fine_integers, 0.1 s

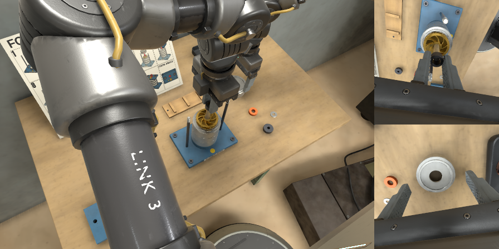R 593 -189 66, 0 0 -100, 100 0 0, 95. L 480 0 196, 0 0 -100, -100 0 0, 21. Camera 200 243 739, 41 -27 -87, -50 -87 3
59322,-18906,6574,22192,22206,5,9509,47984,-46,19622,-22195,22230,10,2070

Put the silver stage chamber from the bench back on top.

59320,-18895,6573,22200,22215,-18,9509,48007,-53,19204,-22206,22233,10,954
